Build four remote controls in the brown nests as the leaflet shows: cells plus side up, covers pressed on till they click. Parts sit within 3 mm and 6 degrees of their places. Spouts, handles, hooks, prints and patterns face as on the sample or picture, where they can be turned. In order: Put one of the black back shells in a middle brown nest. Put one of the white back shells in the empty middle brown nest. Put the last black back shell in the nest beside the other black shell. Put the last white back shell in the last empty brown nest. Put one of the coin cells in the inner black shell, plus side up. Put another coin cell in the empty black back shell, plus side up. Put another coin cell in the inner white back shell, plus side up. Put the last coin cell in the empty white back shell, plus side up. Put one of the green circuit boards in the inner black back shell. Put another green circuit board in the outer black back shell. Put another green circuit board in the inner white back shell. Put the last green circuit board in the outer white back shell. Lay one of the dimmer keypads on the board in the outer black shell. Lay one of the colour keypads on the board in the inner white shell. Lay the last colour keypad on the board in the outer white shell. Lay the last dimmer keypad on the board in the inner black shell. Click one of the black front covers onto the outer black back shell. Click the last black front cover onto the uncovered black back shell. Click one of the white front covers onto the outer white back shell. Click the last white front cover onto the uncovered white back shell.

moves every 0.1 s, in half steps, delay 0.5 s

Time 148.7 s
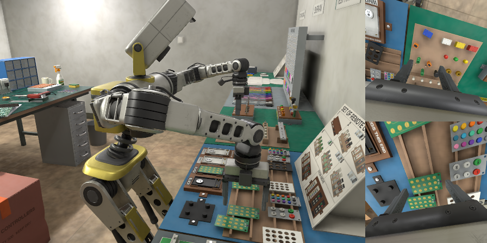C517 R541613420500600500597500475093e482535387 L561588571500600500523500597063e512550621

R500520500
R500516500
R500508500
hold
R500502500
R500502500500500500490
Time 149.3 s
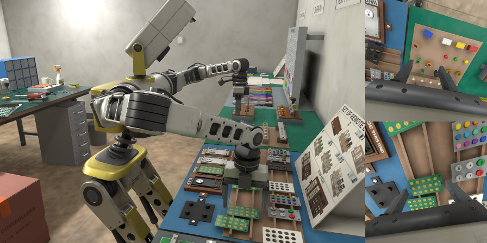C517 R541616421500600500597500475093e482536387 L561588571500600500523500597063e512550621

R500500500
hold
hold
hold
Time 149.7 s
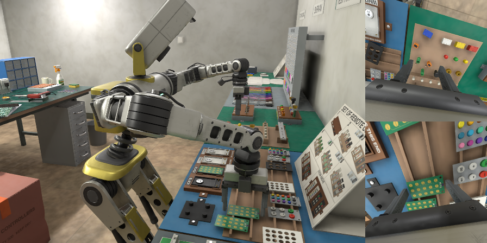C517 R541618421500600500597500475093e483537387 L561588571500600500523500597063e512550621

hold
hold
hold
R500494500
R500486500
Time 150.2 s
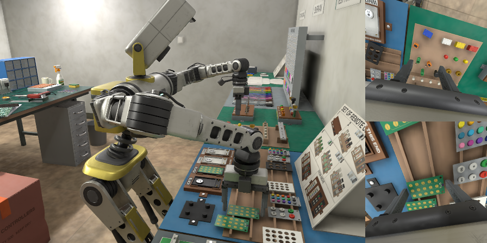C517 R541618421500600500597500475085e483537387 L561588571500600500523500597063e512550621

R499476502e498482504
R498470504
R492472512
R483476527
R473480545
R464484560
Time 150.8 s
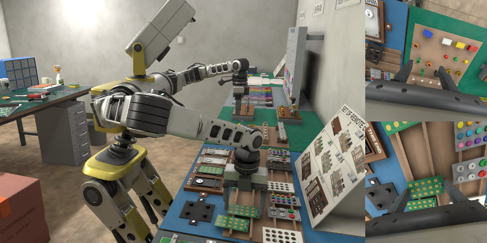C517 R541617421500600500597500475085e483536387 L561588571500600500523500597063e512550621

R457490571
R455494574
R455500576
R454506578
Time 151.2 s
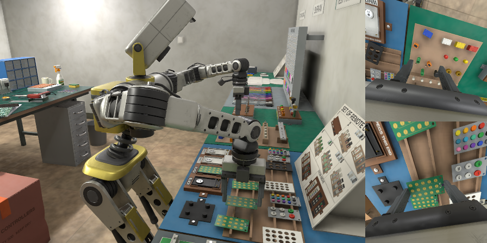C517 R539611424500600500597500475085e481532387 L561588571500600500523500597063e512550621

R454512578e536488532
R455520574e541490536
R465522559
R476520539
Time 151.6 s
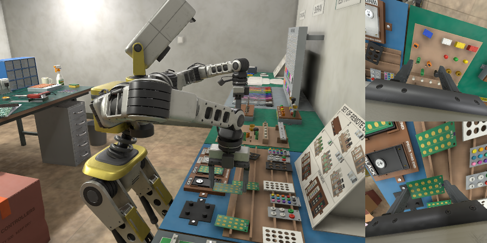C517 R531609438500600500597500475085e483529389 L561588571500600500523500597063e512550621

R488516521
R494512508
hold
hold
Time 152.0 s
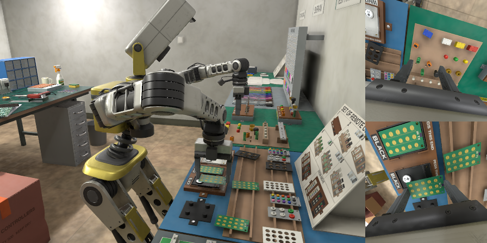C517 R521611454501600500597499475085e491527395 L561588571500600500523500597063e512550621

hold
hold
R502504501
R502508501
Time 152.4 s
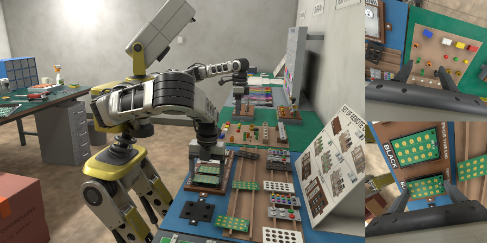C517 R517615460500600500597500475085e495528399 L561588571500600500523500597063e512550621

hold
R501504498500500500508
hold
R500500500
hold
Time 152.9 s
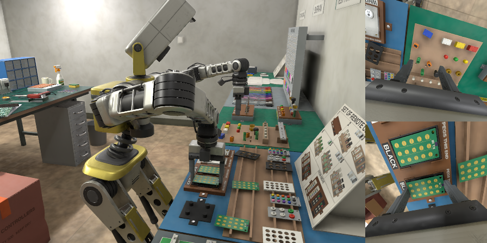C517 R517615460500600500597500475085e495529399 L561588571500600500523500597063e512550621

hold
R500494500
R500490500
R501484498500498500500
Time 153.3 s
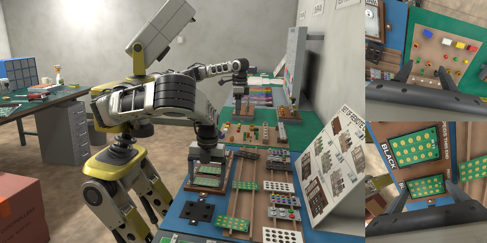C517 R518616460500600500597500475093e495529399 L561588571500600500523500597063e512550621

R502482490500492500464
R504482471500474500500
R508484449500454500500
R514484425500434500500
R520486408500418500500e433508450
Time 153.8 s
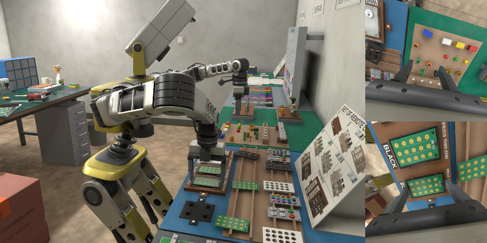C517 R518615460500600500597500475093e495529399 L561588571500600500523500597063e512550621

R521492400500410500500e433512454
R520498397498408499500
R519506395498408499500
R519514395499410502500
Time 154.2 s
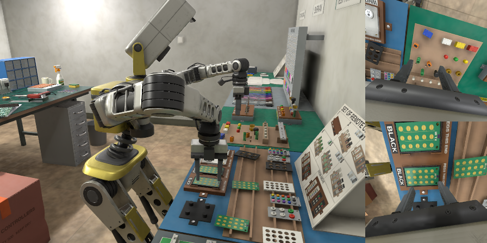C517 R519611452500600500600500500057e490528394 L561588571500600500523500597063e512550621

R519518405499418502500
R517518420498430499500
R511512446498452499500
R506506472498474499500e494496499
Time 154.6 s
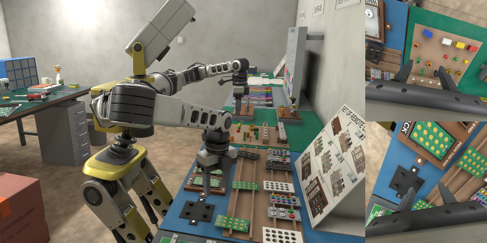C517 R523609430501600500580499560057e475531384 L561588571500600500523500597063e512550621

R502502490e501492503
Re500498500
hold
hold
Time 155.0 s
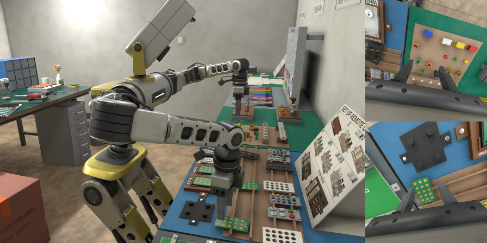C517 R527613411500600500537500593057e466537379 L561588571500600500523500597063e512550621

hold
R499508502
R499516502
R500520500
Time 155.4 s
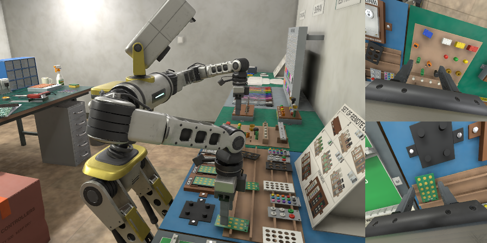C517 R527613409500600500530500595057e465537379 L561588571500600500523500597063e512550621

R500518500
R500514500
R500508500
R500504500
hold
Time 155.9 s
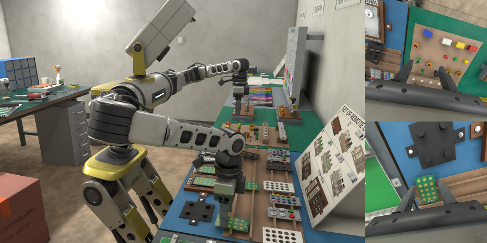C517 R527616409500600500530500595057e466537379 L561588571500600500523500597063e512550621

R500500500
R500500500500500500490
hold
hold
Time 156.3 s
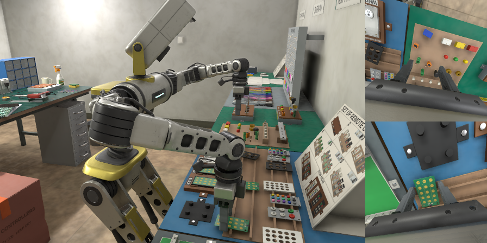C517 R527618409500600500530500595057e467539379 L561588571500600500523500597063e512550621

hold
R500498500
R500490500
R500480500
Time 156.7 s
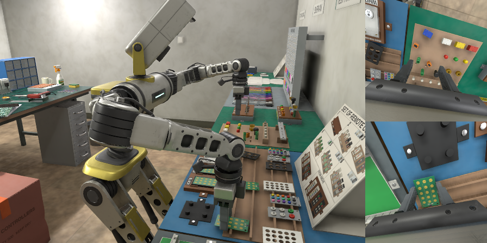C517 R527618409500600500530500595049e467539379 L561588571500600500523500597063e512550621

R501472503
R500470509
R499474526
R498478548500498500500
R497482569
R497482584e543476522
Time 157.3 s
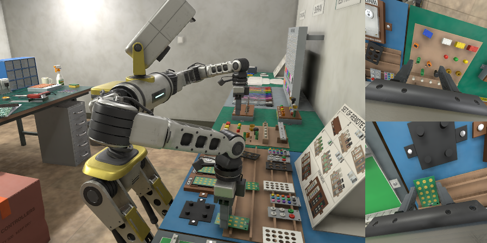C517 R527616409500600500530500595049e466538379 L561588571500600500523500597063e512550621

R498484591502498501500e549474527
R499486594e555476534
R496490595500498500500
R496490597500498500500
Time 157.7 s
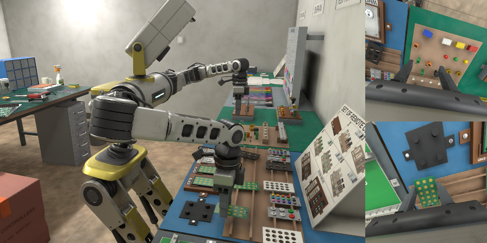C517 R527611415500600500530500595049e467536380 L561588571500600500523500597063e512550621

R495494599
R497498599502498501500
R497502599e565488565
R498506600500498500500e564490571
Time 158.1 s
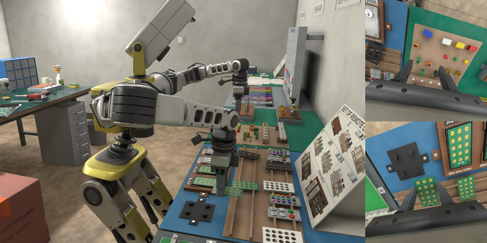C517 R527607434500600500529500596049e478531385 L561588571500600500523500597063e512550621

R498510600500498500500e562496576
R498512602e558502581
R497514604503498499500
R495516603
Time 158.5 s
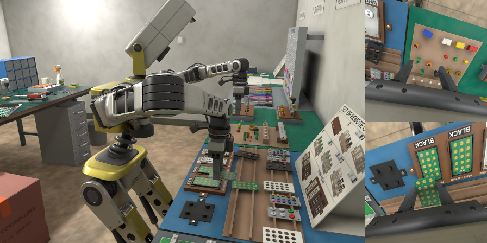C517 R526606455500600500527500596049e491528396 L561588571500600500523500597063e513550621

R496520597500498500500
R498522587500498500500
R497520565
R498518539
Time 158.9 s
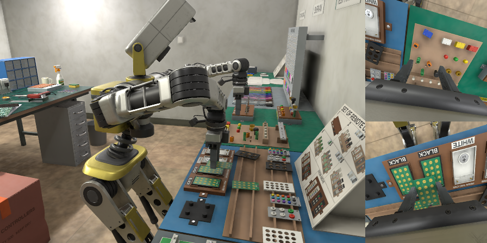C517 R525608476500600499526501596049e505527413 L561588571500600500523500597063e513550621

R501512518
R500508504
hold
R501502498
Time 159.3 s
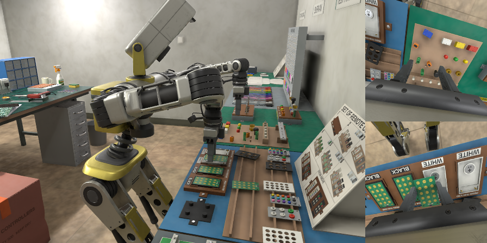C517 R524612497499600499525501597049e514530431 L561588571500600500523500597063e513550621

hold
hold
hold
R500504500
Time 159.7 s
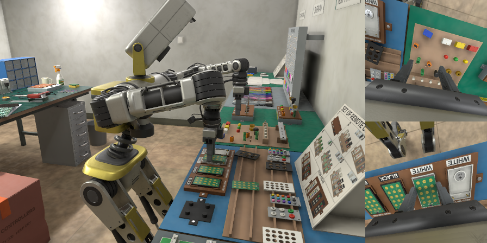C517 R524615502500600500525500597049e516533436 L561588571500600500523500597063e512550621

R498506499
R498506499
R500504500500500500508
hold
R500500500
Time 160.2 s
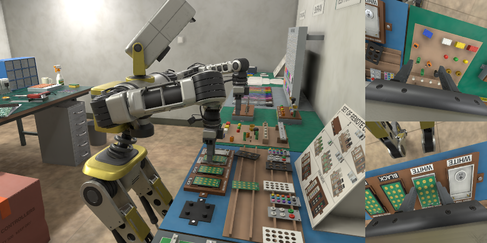C517 R524615502500600500525500597049e516533436 L561588571500600500523500597063e512550621

hold
hold
R500494500
R500488500
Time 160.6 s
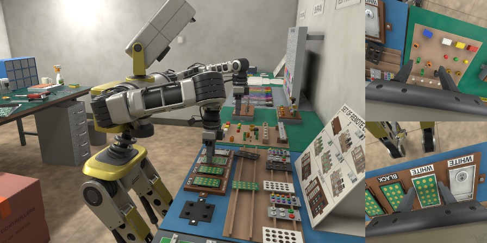C517 R524616502500600500525500597057e516533436 L561588571500600500523500597063e512550621

R501484498
R504482491500498500500
R514482474
R525484454500498500500e487486461
R538484431500496500500
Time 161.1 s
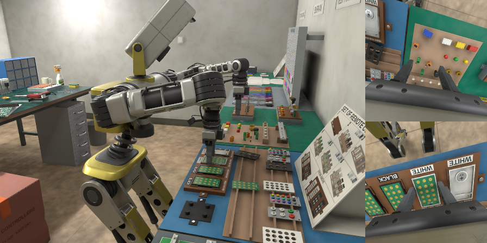C517 R524615502500600500525500597057e516533436 L561588571500600500523500597063e512550621

R547486416500496500500
R550492409500496500500
R551498407500496500500
R553506403498494499500
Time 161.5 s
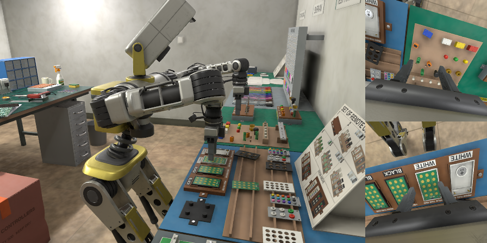C517 R526612498500600500524500597057e515531433 L561588571500600500523500597063e512550621

R553514403
R549518412500496500500
R542518427500496500500
R527514451e491506485
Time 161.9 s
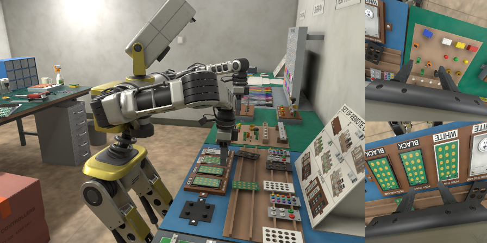C517 R536609481500600501521500598057e510530420 L561588571500600500523500597063e512550621

R514506474
R506500492
hold
hold
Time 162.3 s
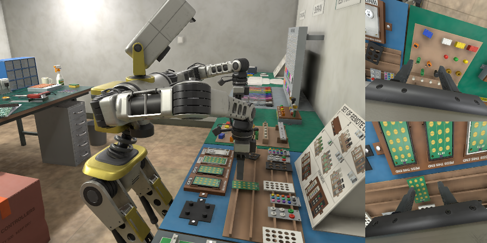C517 R547612461500600500518500598057e505534408 L561588571500600500523500597063e512550621

hold
R500500500
R500502500
R500508500
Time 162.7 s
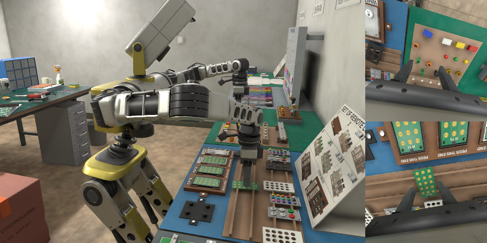C517 R549613456500600500517500599057e503535406 L561588571500600500523500597063e512550621

R500516500
R500520500
R500518500
R500514500
R500508500
R500504500
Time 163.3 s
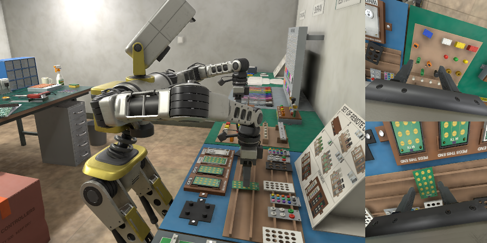C517 R549614456500600500517500599057e503536406 L561588571500600500523500597063e512550621

hold
R500500500500500500490
hold
hold
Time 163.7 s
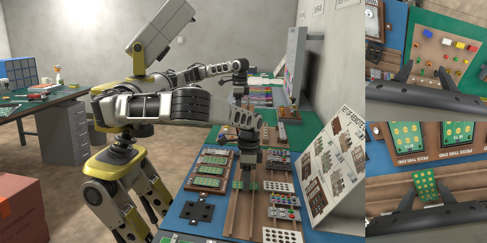C517 R549618456500600500517500599057e504538406 L561588571500600500523500597063e512550621

hold
R500498500
R500490500
R500480500
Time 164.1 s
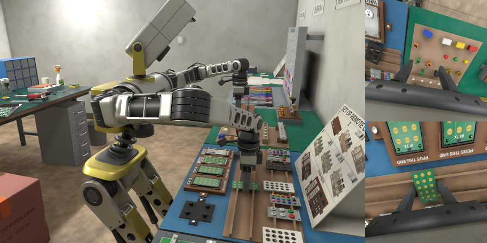C517 R549618456500600500517500599049e504538406 L561588571500600500523500597063e512550621

R498472504
R498470510
R494472528
R488476551500502500500
R481478575
